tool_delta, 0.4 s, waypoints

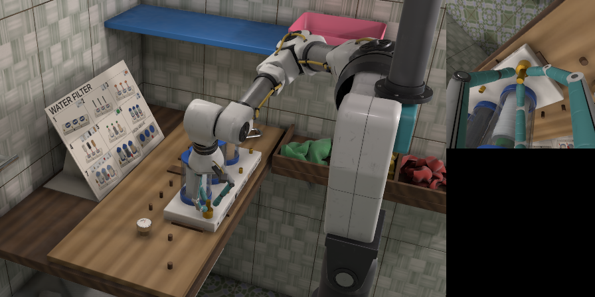R 0 828 1157, 6 97 25, -100 6 -1, 22, tips 0 -17 199, 15 9 200, -15 9 199. Base. Camera 1702, 2 50 87, 100 -5 0

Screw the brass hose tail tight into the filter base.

R501501500499500434501t500500500i499499500m500500500 B500500500
